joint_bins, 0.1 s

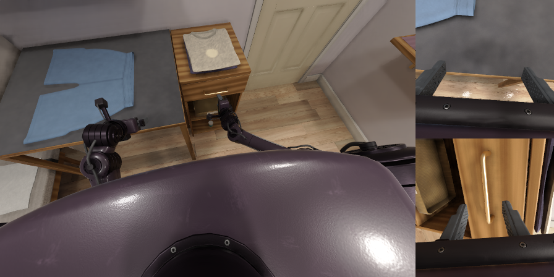R joints 12 26 -52 74 31 -17 -50, 609 -182 89, 93 0 -38, 38 0 93, 49. L joints -21 -1 6 133 -14 -72 10, 456 234 255, 64 0 -77, 0 -100 0, 110. Torso joints 731. Base. Camera 110 -12 775, 38 -8 -92, -20 -98 0

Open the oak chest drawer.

131 126 129 122 126 130 129 107 128 128 128 128 128 128 128 255 128 128 128 128
